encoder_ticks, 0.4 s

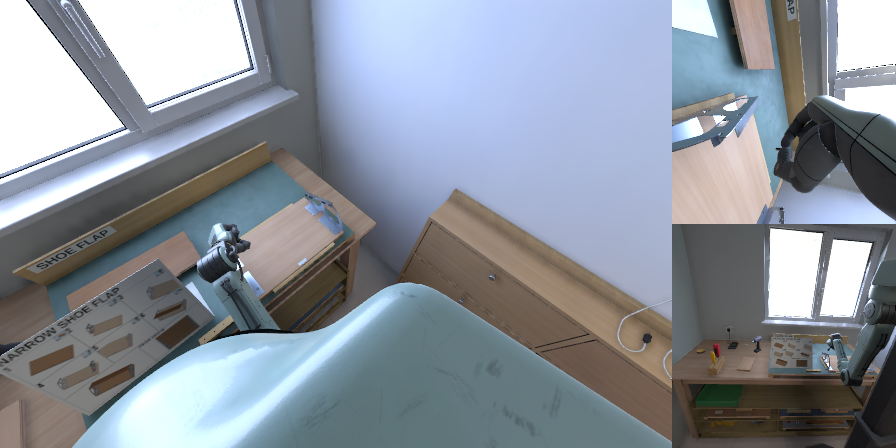R joints 13 3 112 -18 -65 -35, 596 -206 199, 9 -65 -75, 99 13 0, 0, tips 22 44 129, 25 66 131, 8 54 76, -13 52 67. Torso joints 824. Base. Head -52 55. Camera 74 -56 933, 35 -45 -82, -79 -62 0
2196,2086,3319,1840,1309,1653,0,22,44,129,25,66,131,8,54,76,-13,52,67,824,0,0,2048,1458,2678

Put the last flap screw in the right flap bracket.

2347,2133,3213,1983,1402,1491,0,23,51,125,26,59,127,8,53,76,-13,52,67,824,0,0,2048,1458,2678
